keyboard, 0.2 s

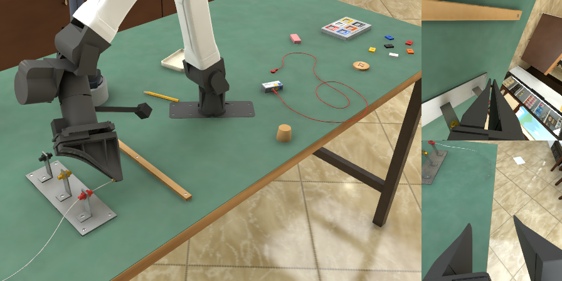R -636 488 644, 56 63 -54, -55 -20 -81, 75. L -161 550 634, 25 69 -67, 47 -70 -54, 5. Camera 604, 1 60 80, 100 -1 0

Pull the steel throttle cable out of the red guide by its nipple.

L> d26 r3 w20 i1 j2 x5
